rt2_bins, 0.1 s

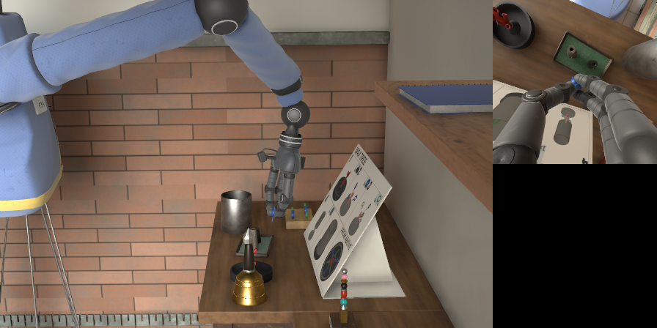R 761 -70 107, -19 -5 -98, -20 98 -1, 0, tips 0 -6 175, 15 7 177, -15 6 177. Base. Camera 496 -1908 721, 10 96 -25, 99 -10 -1

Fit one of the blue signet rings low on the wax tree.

0 120 108 129 119 134 127 255 128 128 128 128 128 128 128 128 128 128 128 128
